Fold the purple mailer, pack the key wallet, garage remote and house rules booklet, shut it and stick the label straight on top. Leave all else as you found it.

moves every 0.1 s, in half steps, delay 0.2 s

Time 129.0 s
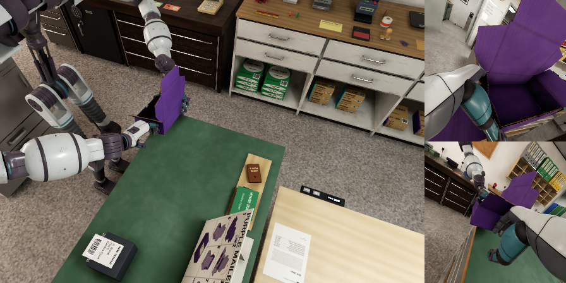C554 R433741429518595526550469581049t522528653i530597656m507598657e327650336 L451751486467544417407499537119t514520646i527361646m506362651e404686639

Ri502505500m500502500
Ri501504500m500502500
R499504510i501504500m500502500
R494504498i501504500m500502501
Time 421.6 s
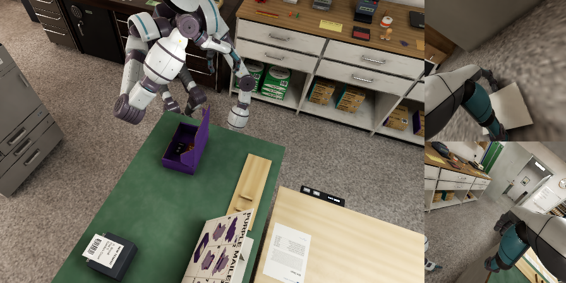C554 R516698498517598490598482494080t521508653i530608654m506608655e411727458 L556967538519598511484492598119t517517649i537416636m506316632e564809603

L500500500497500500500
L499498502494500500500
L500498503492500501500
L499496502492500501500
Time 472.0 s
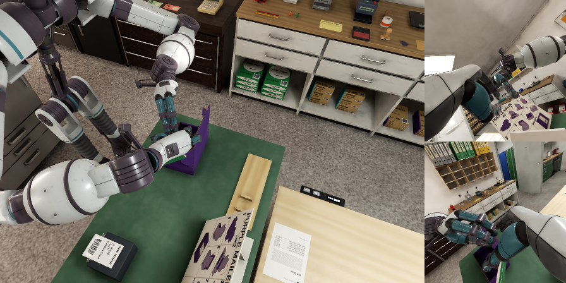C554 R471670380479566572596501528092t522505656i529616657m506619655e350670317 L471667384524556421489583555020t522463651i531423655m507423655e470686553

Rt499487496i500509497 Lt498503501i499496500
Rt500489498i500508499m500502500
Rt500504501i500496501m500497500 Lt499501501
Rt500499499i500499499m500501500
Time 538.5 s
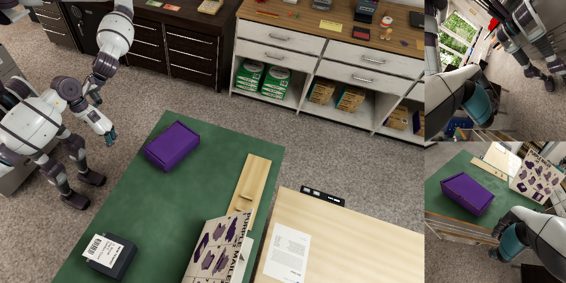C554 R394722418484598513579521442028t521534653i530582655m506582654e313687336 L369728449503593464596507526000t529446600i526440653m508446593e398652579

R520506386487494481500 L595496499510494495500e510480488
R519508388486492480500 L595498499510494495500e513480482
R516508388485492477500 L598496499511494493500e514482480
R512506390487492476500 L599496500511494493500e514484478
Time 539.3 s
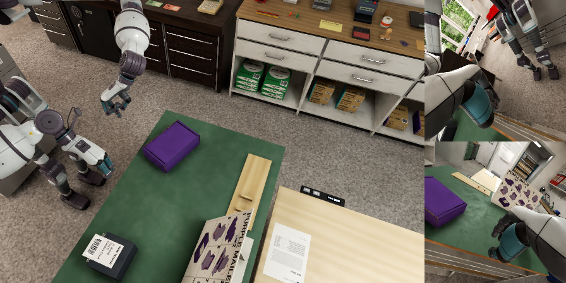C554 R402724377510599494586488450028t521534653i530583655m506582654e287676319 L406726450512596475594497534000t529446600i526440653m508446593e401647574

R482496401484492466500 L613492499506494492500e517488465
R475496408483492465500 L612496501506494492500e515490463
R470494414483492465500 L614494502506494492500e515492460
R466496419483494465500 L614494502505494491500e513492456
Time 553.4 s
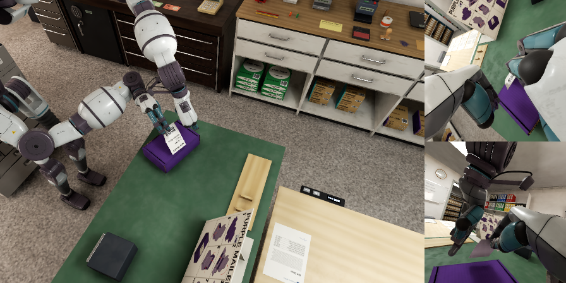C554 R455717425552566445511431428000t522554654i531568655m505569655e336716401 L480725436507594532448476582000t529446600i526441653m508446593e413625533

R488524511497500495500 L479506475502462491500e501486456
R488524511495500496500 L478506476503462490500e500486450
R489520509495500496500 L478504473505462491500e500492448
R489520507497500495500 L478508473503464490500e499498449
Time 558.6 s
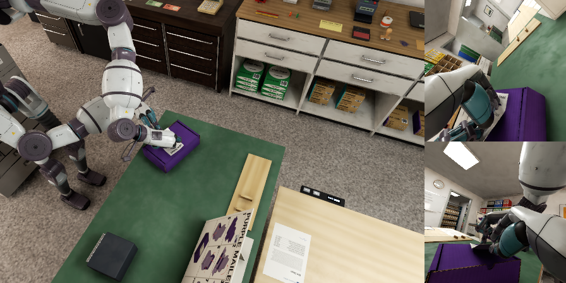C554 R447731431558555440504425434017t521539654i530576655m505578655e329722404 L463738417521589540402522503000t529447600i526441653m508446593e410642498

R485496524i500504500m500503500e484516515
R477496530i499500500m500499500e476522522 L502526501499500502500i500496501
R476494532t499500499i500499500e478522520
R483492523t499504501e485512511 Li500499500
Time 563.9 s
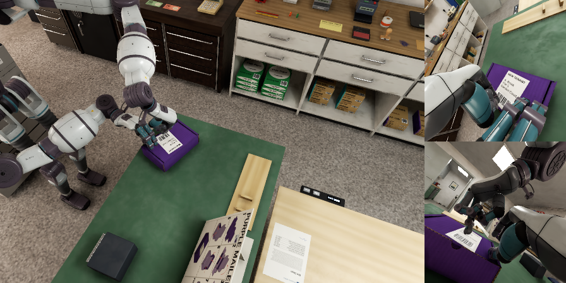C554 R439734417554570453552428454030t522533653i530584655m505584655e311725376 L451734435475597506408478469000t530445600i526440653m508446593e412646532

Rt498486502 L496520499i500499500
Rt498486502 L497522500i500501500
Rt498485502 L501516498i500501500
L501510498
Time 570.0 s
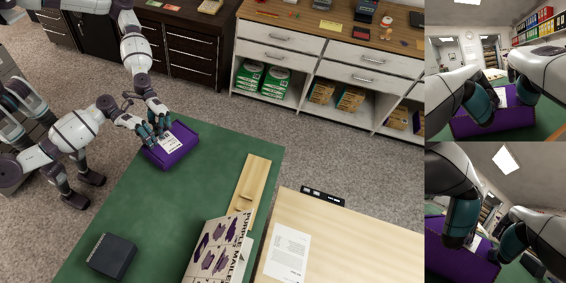C554 R439734417554569453552428454032t522532653i530584655m505584655e311725376 L449740434511578438425547546000t530446600i526440654m508446593e389674582

L495504490
L494504492
hold
L500504497
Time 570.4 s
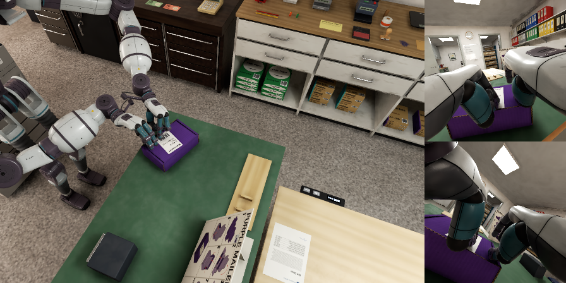C554 R439734417554569453552428454031t522532653i530584655m505584655e311725376 L448740432511578438425547546000t530446600i526440654m508446593e390674581

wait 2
L501508498
L501512498
L500512497
Rt497484501 L498512493
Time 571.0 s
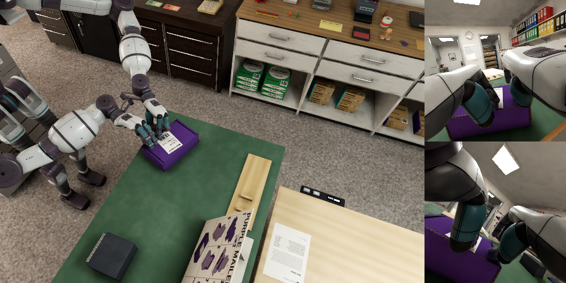C554 R439734417554569453552428454032t522532653i530584655m505584655e311725376 L448740432511578438425547546000t530446600i526440654m508446593e390674581

L496512492e505498491
L493512489
L493512489
L495512490i500502499
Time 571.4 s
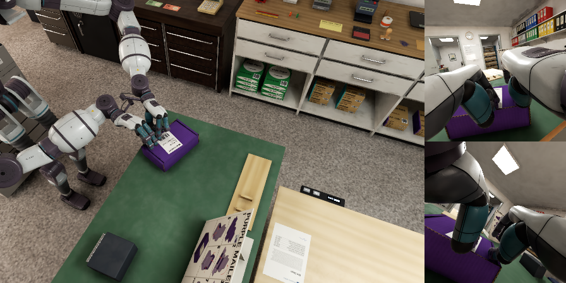C554 R439734417554569452552428454031t521533653i530584655m505584655e311725376 L447740432512578438425548546000t530446600i526439654m508446593e390675580

hold
hold
L500510497i500501500
Rt498483502
R501512498499498502500 L500510500i500502499
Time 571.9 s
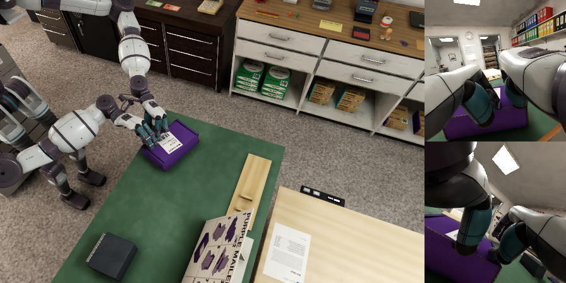C554 R439734417554569453552428454031t521533652i530584655m505584655e311725376 L446740430511578438425548546000t530446600i526439654m508446593e390675580

R503512497499486502500 L501512514i501504499
R500514497500474500500 L504512529
R498514496502470501500e471480439 L516510537
R500516497502470501500 L529512527i500505498
R501514498499476502500 L540510502i500505498
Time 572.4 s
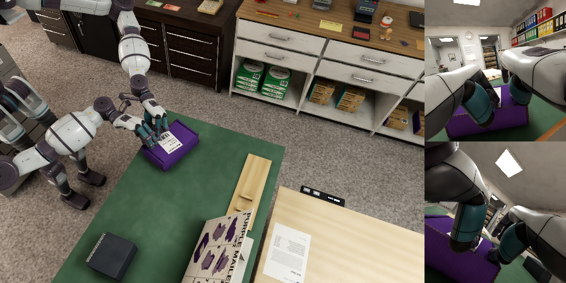C554 R439734417557569456555428458032t521532653i530584655m505584655e308724372 L446740432511578438425548546000t530445600i526439654m508446593e389674582

R501514498499482502500 L543512477
R501514498502486501500 L545514462i500502499
R501514498502490501500 L544514454
R501514498502494501500 L544514451i499497501e529498444
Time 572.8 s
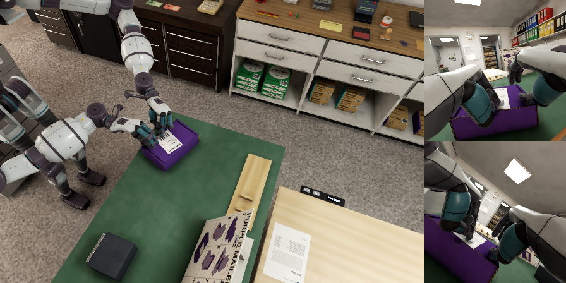C554 R439734418565569467562427470031t521533653i530584655m505584655e304720362 L452739434511577438425548546000t530445600i527447651m508446593e390674581

L541514451i499495502
Rt499482502 L537516453i498493503
L526516457i498492504
L502516460i498492504
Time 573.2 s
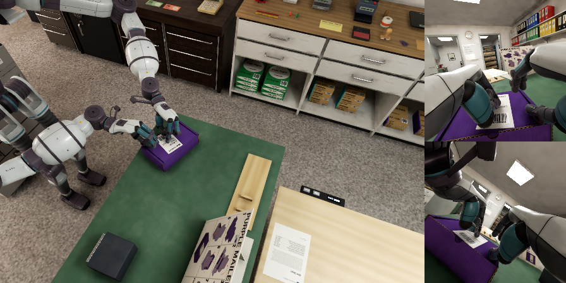C554 R439734418567569471563427472031t521533653i530584655m505584655e303719360 L460739425511578438425547546000t530445600i528450649m508446593e396673570

Rt499482502 L477516468i498492503
Rt500482502 L465516494i499493502
L461514524
R503514500499500502500 L462512544i499497501e481502547
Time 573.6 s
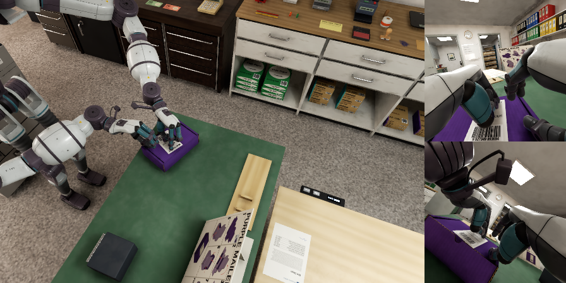C554 R439734418566569471563428472031t521533653i530584655m505584655e303719360 L461739417511578438425547546000t530445600i526439654m508446593e398673564

Rt499482502 L464512548i499500500
L471512549i500502500
L480512554i500502499
Rt500482502 L493510557i501507498
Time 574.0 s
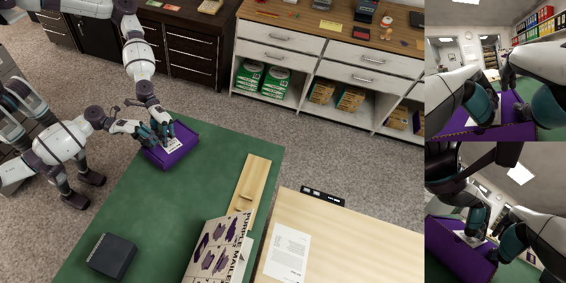C554 R440734418566569471563428472031t521533653i530584655m505584655e303719360 L453740424512578438425548546000t530445600i525433656m508446593e394674572

R500516500 L508510559i501505498
L523510553i500504499
L531512544i500503499
L537510513i500503499
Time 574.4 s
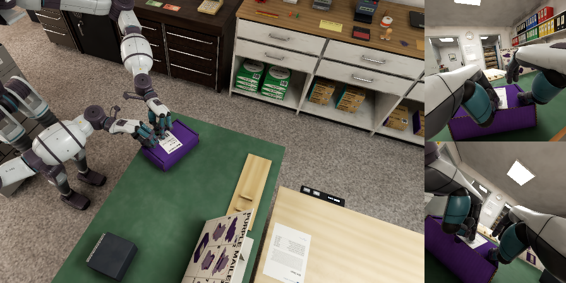C554 R440733418566569471563428472032t521532653i530584655m505584655e303719360 L451740435512578438425548546000t530445600i525438654m508446593e389674582

L540510481i500503499e522494468
Rt500483502 L541510461i500502499
L540512456
L538512456
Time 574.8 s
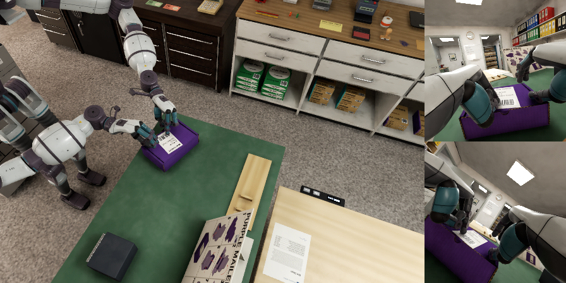C554 R440733418566569471563427472032t521532653i530584655m505584655e303719360 L457740438511577438425548546000t530446600i526441653m508446593e389673582

L539512457i499500500
Rt501482501 L541512458i500499500
L538512459
L526512472
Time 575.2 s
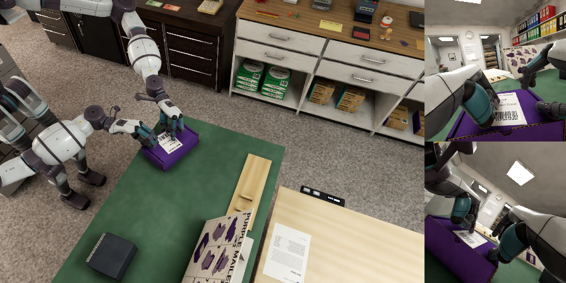C554 R439733418566569471563428472031t521533653i530584655m505584655e303719360 L464739431511578438425547546000t530446600i526442653m508446593e394673573

L513512488i499498501
hold
hold
R499504502 L502496501507486498500e514466496
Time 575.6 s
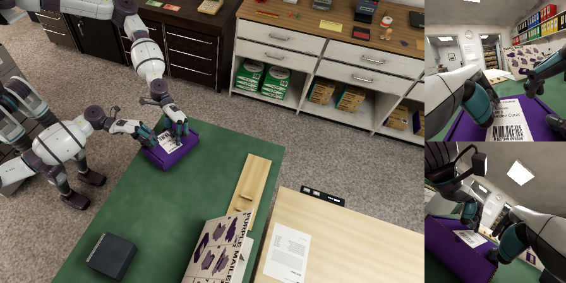C554 R439734418566569471563428472031t522533653i530584655m505584655e303719360 L469739424511578438425547546000t530446600i526442653m508446593e397673567

R494494500 L500476503512472495500
R488484498 L501460508516466493500
R483478496t499488501e494490485 L496458520518468494500
R471470491t499494501 L499454544517472496500i500501500
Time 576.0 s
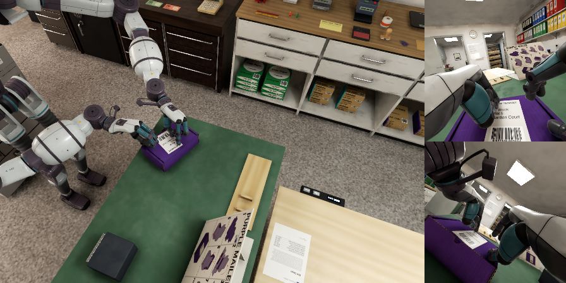C554 R439733418566569471563428472034t522530653i530584655m505584655e303718359 L469738424516579441423547542000t530446600i526440654m508446593e399668566

R460464485t499506500 L505450565513478498500e500444534
R453468481t499513499 L511452577511480499500e494444545
R453466481t499514499 L509452579511482499500e490450546
R453470478 L505456580510486501500e483456554
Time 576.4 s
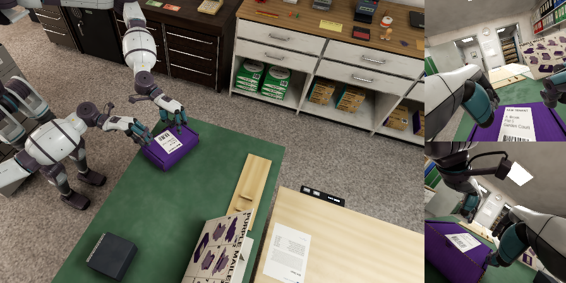C554 R434726416566569471564428472047t522517655i530584655m505584655e300716355 L471727433531584455416547529000t530445600i526440654m508446593e401656570

R452472480t500505499 L501458582507490501500e477460562
R452476483 L497460584504492501500e471464565
R450476484 L496460585504494501500e467466567
R449476483 L496460585504494501500e463466565
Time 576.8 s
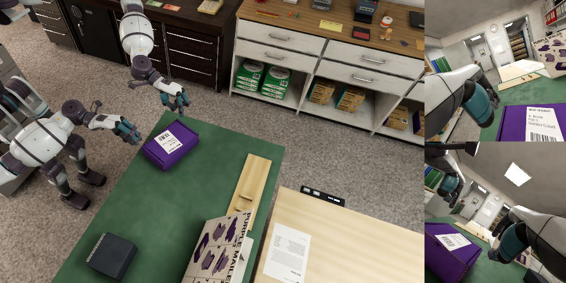C554 R424719411566569471563428472033t521531654i530584655m505584655e293714348 L472717449536586463414546523000t530445600i526440654m508446593e398647581

R453478484 L495464577504496501500e462470560
R471486488 L498476548
hold
R501504498
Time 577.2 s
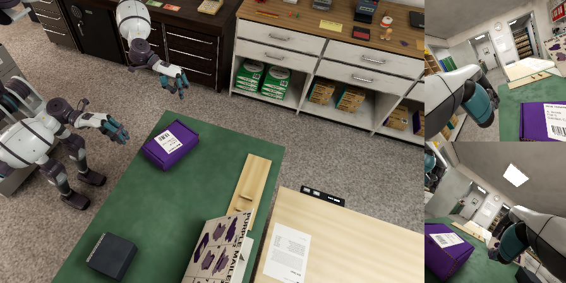C554 R413713408566569471563428473032t521532653i530584655m505584655e286711342 L471708467538586467413546520000t530445600i526440654m508446593e390640595

hold
hold
hold
R496500502 L496500502
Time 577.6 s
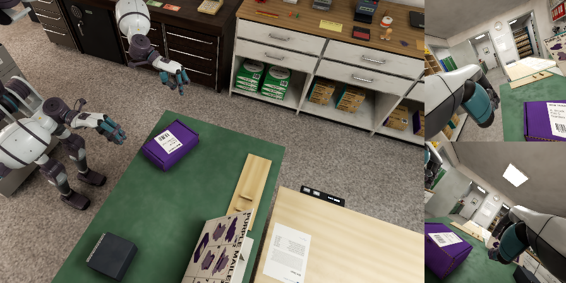C554 R412713407566569471564428472032t521532653i530584655m505584655e285711342 L471707469537587467413545520000t530445600i526440654m508446593e389639597

R496502502 L496502502
R496502502
hold
hold
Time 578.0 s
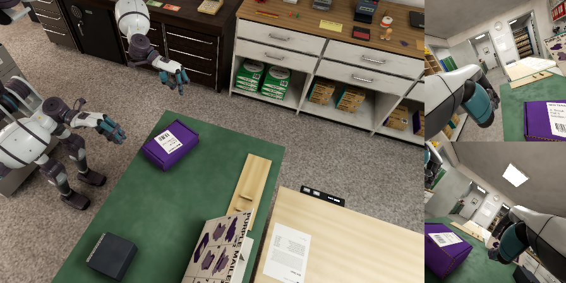C554 R411713408566569471563428472032t521532653i530584655m505584655e285711342 L470707469537587467413545520000t530445600i526440654m508446593e389639597

hold
R500502500 L499502502t500500502i500497501m500500501
Lt499502521i499484504m500499512
Lt496523546i498456505m498484540
Lt492551550i501439500m497447557
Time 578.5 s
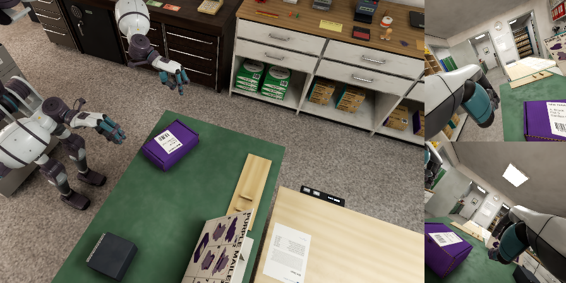C554 R411713408566569471564428472032t521532653i530584655m505584655e285711342 L470707469537587467413545520000t530445601i526439654m508446594e389639597

Lt493564531i504452497m498430547
Lt496546510i506475496m499439522
L500500500t499524499i504487497m501470503
Lt500509498m500489499
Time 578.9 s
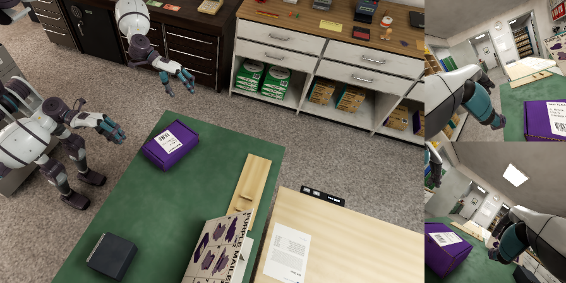C554 R411713408566569471564428472032t521532653i530584655m505584655e285711342 L470707469537587467413545520093t522498654i527379656m505390654e389639597

hold
hold
Lm500499500
hold
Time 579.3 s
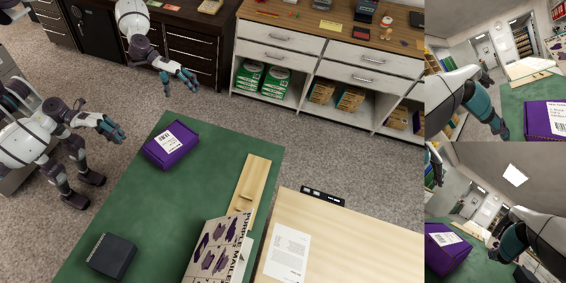C554 R411713408566569471564428472032t521532653i530584655m505584655e285711342 L470707469537587467413545520119t522513652i530370653m506371654e389639597

Lt501501500
Lt500501500
hold
hold
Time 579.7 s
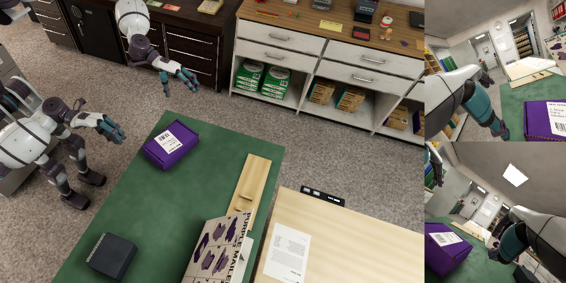C554 R411713408566569471564428472032t521532653i530584655m505584655e285711342 L470707469537587467413545520119t522514652i530370653m506370654e389639597

hold
hold
hold
hold
